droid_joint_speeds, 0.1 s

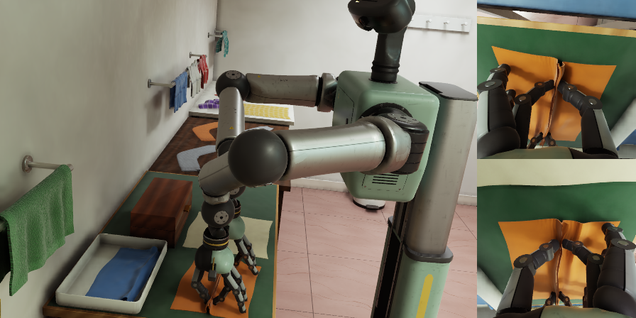R joints 92 4 -116 104 -64 -4 13, 403 26 18, 0 1 -100, -100 8 0, 0, tips 0 -3 144, 23 77 145, 0 14 146, -23 86 142. L joints 96 38 -123 116 -61 -9 -20, 429 192 19, 0 0 -100, 100 -7 0, 0, tips 0 9 145, 23 -78 145, 0 -9 147, -23 -78 145. Torso joints 740. Base. Camera 403 1212 733, -1 -94 -33, -100 -2 8

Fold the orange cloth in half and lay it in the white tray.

[0.03, 0.01, 0.03, 0.04, -0.03, 0.02, 0.03, 1.00, 0.000, 0.000, 0.000, 0.000, 0.000, 0.000, 0.000, 0.000, 0.000, 0.000, 0.000, 0.000, 0.04, 0.01, 0.02, 0.04, -0.04, 0.02, 0.03, 1.00, 0.000, 0.000, 0.000, 0.000, 0.000, 0.000, 0.000, 0.000, 0.000, 0.000, 0.000, 0.000, 0.000, 0.000, 0.000, 0.00]
